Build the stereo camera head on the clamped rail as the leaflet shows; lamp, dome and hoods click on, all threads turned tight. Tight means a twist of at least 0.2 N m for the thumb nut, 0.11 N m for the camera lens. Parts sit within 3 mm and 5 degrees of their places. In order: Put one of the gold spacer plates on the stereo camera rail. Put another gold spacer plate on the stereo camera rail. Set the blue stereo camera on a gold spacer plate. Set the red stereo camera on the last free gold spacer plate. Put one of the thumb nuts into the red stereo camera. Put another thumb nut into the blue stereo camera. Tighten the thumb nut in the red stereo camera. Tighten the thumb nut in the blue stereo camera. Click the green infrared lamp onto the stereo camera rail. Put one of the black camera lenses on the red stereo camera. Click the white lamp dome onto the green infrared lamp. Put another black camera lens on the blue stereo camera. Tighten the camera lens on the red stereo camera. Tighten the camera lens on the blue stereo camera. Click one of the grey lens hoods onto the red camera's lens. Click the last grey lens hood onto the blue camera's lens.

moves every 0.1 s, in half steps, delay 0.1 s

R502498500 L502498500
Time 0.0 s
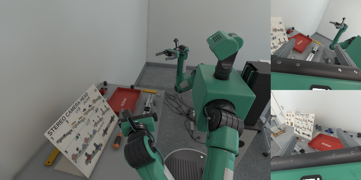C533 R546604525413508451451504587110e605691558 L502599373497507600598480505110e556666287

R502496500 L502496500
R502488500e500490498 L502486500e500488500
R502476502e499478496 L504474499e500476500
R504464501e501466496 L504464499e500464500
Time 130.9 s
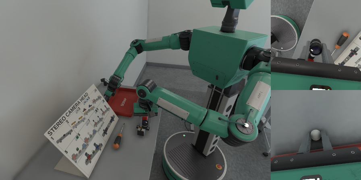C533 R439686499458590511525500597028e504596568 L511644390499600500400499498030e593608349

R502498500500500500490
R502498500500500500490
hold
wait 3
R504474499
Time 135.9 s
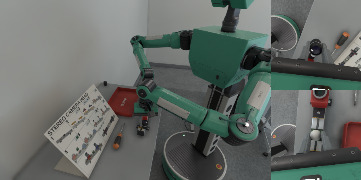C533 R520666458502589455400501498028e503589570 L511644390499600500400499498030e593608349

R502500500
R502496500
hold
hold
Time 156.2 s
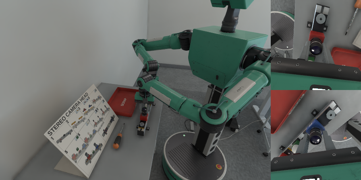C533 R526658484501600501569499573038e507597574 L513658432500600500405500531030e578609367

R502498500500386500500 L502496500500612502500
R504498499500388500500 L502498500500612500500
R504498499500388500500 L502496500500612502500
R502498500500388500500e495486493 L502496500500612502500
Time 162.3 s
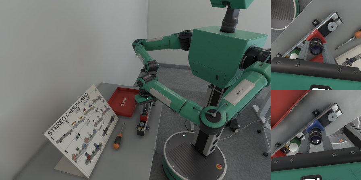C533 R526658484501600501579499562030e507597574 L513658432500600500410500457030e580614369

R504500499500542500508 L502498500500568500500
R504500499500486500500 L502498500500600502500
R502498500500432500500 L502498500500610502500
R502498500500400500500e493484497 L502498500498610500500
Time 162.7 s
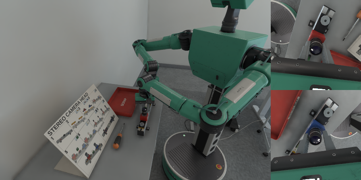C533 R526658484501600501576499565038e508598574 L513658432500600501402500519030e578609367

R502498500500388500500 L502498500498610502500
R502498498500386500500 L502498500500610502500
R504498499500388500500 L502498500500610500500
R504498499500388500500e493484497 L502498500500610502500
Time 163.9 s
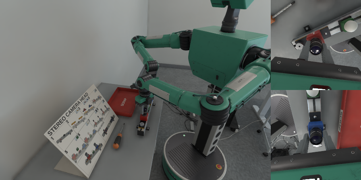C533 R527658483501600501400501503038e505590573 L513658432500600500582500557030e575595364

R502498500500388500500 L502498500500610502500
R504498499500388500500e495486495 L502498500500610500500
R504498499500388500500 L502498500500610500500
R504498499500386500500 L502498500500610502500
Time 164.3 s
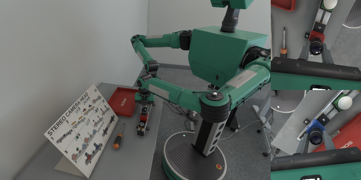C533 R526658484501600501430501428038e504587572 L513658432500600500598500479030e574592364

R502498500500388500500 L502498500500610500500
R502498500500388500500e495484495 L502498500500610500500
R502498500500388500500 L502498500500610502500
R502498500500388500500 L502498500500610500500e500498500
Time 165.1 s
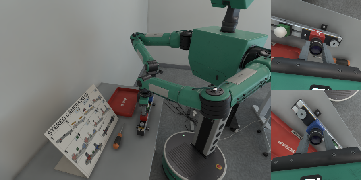C533 R526658484502600500578499438038e503583571 L512658432500600500475500403030e573587364

R502498498500388502500 L504498499500546500500
R502498500500412502462
R504498499500456500500
hold
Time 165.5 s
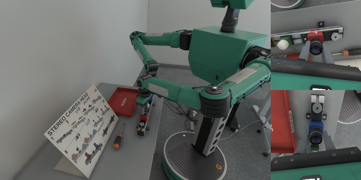C533 R526658483501600500600499503030e502580570 L513658432500600500448500415030e573586364

hold
R504498499500526500500e498494498
R504498499500568500500
R504498499500598500500
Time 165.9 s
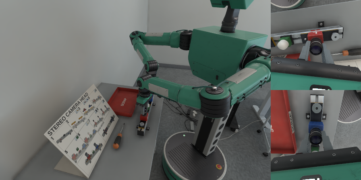C533 R526658483501600500600499491030e502580570 L513658432500600500448500415030e573586364

R504498499500610500500
R504498499500610500500
R504498499500608500500e502510500
R504498499500610500500
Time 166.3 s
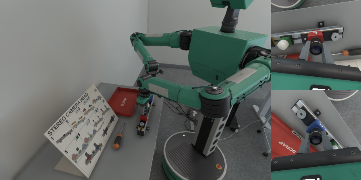C533 R526658483501600500563500422030e503583571 L513658432500600500448500415030e573586364

R504498499500612500500
R504498499500610500500e502510500
R504498499500610500500
R504498499500610500500
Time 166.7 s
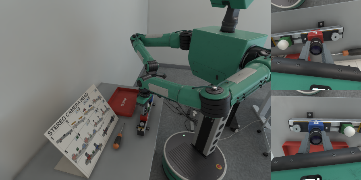C533 R526658483501600501476501403030e503585572 L513658432500600500448500415030e573586364

R504498499500610500500
R504498499500610500500e502510500
R504498499500610500500
R504498499500610500500
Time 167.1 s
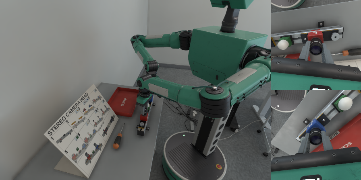C533 R526658483501600501418501443030e504588572 L513658432500600500448500415030e573586364

R504498499500610500500e502510502
R504498499500610500500
R504498499500610500500
R504498501500610500500e504510499
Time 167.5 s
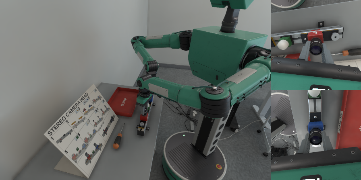C533 R526658483501600501402501520030e505590573 L513658432500600500448500415030e573586364

R504498499500612500500
R504498499500610500500
R504498499500610500500
R504498499500610500500e502508500
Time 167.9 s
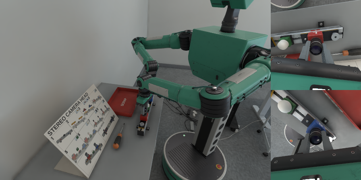C533 R526658483501600500448500585030e506593573 L513658432500600500448500415030e573586364

R504498499500610500500
R504498499500610500500
R504498499500610500500
R504498499500586500500
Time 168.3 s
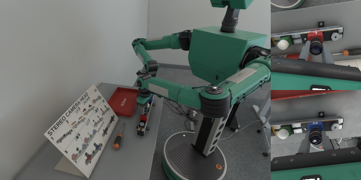C533 R526658483501600500526499597030e507595574 L513658432500600500448500415030e573586364

R504498499500544500500e500500498
hold
hold
hold
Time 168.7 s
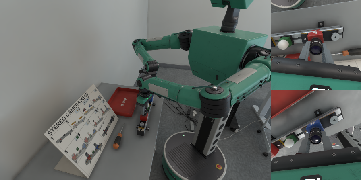C533 R526658483501600500551499586030e507596574 L513658432500600500448500415030e573586364

R502500502500548500500 L504498499500502502515
R502500502500586500500 L504494499
R504500499500568500500 L504478497
L510462496500500498500
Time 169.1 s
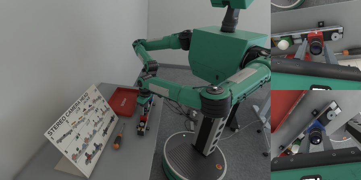C533 R526658484501600500579499562030e508597574 L513658432499600500447500415045e573586364

L534456486497500494500
L561458474492500489500
L583466464489500482500
L597476460486500476500
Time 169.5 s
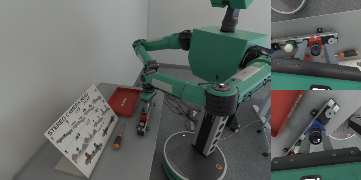C533 R526658483501600500581499558029e508598574 L521649428505600497447500415045e575581360

L602482457483498472500
L602484457481498471500
L598484458481500473500
L591484461486500476500
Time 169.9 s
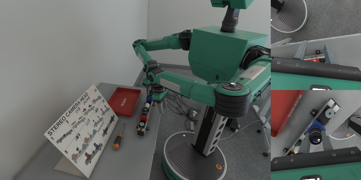C533 R526658483501600500581499558030e508598574 L542646420524596485448500415045e580576354

L576488469489500482500
L557492477492498487500
L532494487
hold
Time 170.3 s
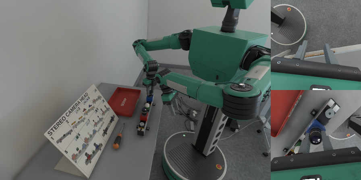C533 R526658483501600500581499558030e508598574 L556643414535591478448500415045e584574349

L504498499500500498500
hold
R504500501502502500516 L504500499
hold
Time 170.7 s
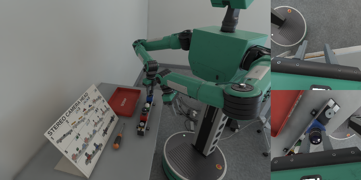C533 R526658483501600500581499558030e508598574 L557643414536591478448500415045e584574349

hold
R502498500500502502500
R502494500
R500476500
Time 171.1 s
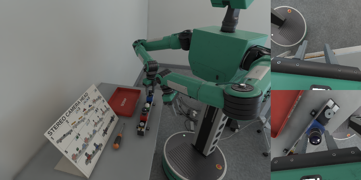C533 R527658484501600501582499557046e508598574 L557643414536591478448500415045e584574349

R491456506
R463450522502500502500
R436458543507500505500e512456539
R416470556511500506500
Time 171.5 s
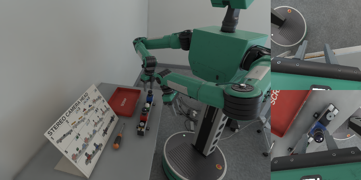C533 R521650487500600502582499557046e508594577 L557643413536591478448500415045e584574349

R406478560513500508500
R405482562514500510500
R403484562516498512500
R403484562516498512500
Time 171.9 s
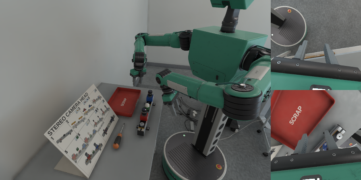C533 R500646500494599511582499557046e513587586 L557643414536591478448500415045e584575349

R405484562516500512500
R403484564516500514500
R405482562516498514500e503486506
R405482562516498512500
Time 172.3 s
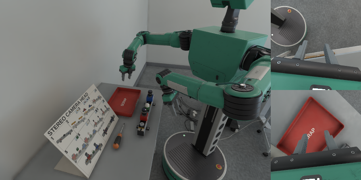C533 R479643513486597522582499558046e515584589 L557643414536591478448500415045e584575349

R405482562516500512500
R406486560514500510500
R412492557512500510500
R436508541508500509500
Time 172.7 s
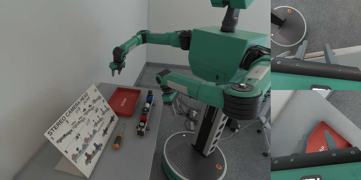C533 R458641526480593532582498558046e515582590 L557643414536591478448500415045e584574349

R461520525505498505500
R485516508
R498504502
hold
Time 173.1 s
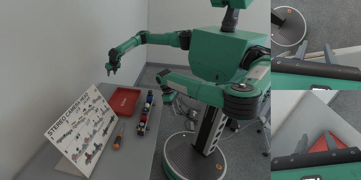C533 R450644531477591534581499558046e515583589 L557643414536591478448500415045e584574348

hold
R492506515500474502500
R483512533500446502500
R482514541502432500500
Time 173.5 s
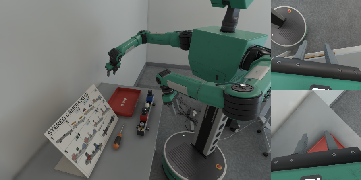C533 R449645533472591531573499568046e516582591 L557644413536591478448500415045e584574349

R484510537502428502516
R486510529500430502500
R488510526498430502500
R488510526500430500500
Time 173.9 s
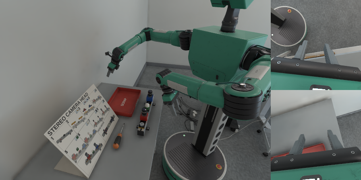C533 R444649541459591510523500597062e528578603 L557643414536591478448500415045e584574348

R488510526500430500500
R490508526498428502500
R492508528498430502500
R492508528500428502500
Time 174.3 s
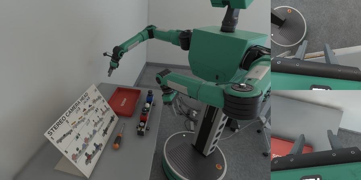C533 R441651546459590490477501597062e534575607 L557643414536591478448500415045e584574348

R492510528500428500500
R493512530500430500500
R493512534500430500500
R494512535500432500500
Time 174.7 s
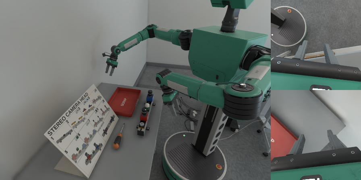C533 R439654553469590470432501573062e536574609 L557643414536591478448500415045e584574348

R494512535500440500500
R498506523500464500500
R501500506500486500500
L504498499
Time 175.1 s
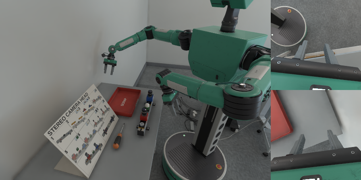C533 R437656559482590460411502545062e533576607 L557643414536591478448500415045e584574348

hold
B501500502
B505504511
B514510527
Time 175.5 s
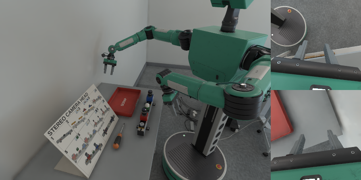C533 R437656557482590460410502544062e532576606 L557643413536591478448500414045e585574348

B523517544
B529522556
B531524561
B530523560
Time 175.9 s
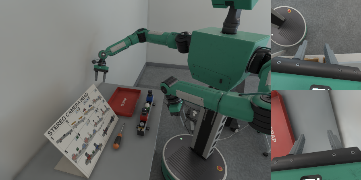C533 R424656516488590458405502532062e514576583 L562644390539591484461500408045e597575333

B525519551
B518513536
B508506517
hold
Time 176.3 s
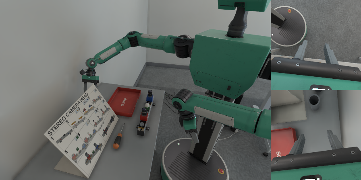C533 R417656477493590457402502519062e496576551 L571644370540591489473501404045e614574316

hold
hold
hold
hold
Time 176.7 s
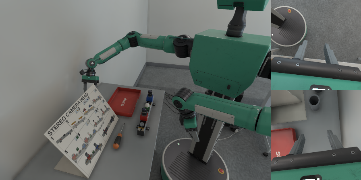C533 R417656478493590456402502519062e496576549 L571643371541591489473500404045e615574315

hold
hold
hold
hold
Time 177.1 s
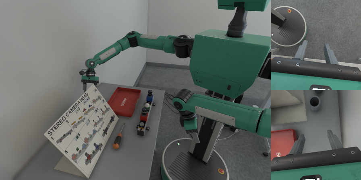C533 R417656477493590456402502519062e496576549 L571643370541591489473500404045e615574315

R496506476
R488516451
R484522438
R484522438
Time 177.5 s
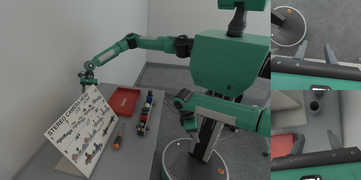C533 R415659471494590456402502519062e493579546 L571643370540591489473500404045e615574315

R484522438
R484520440
R487518447500500502500
R489514459
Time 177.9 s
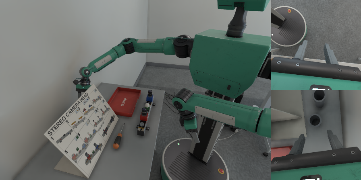C533 R411664458494590456402502519062e487585536 L571643370540591489473500404045e615574315

R496506478
R501498492
hold
hold
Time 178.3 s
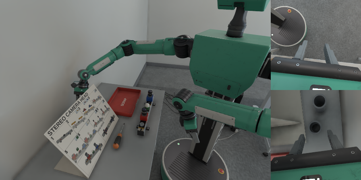C533 R410666454493590457402502519062e485587531 L571643370541591489473500404045e615574315

R502520488
R500542476
R499548472
R498540478
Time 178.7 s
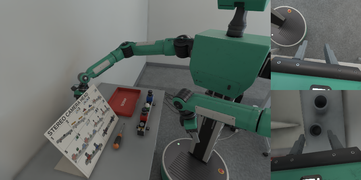C533 R409672450493590457402502519062e484590528 L571643370540591489473500404045e615574315

R501532484
R502522488
R501510494
hold
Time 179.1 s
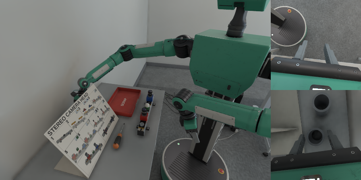C533 R409678447493590456402502519062e483594523 L571643370540591489473500404045e615574315

hold
R504496501500500502460
R504496501500500502460
R504498499500500500460
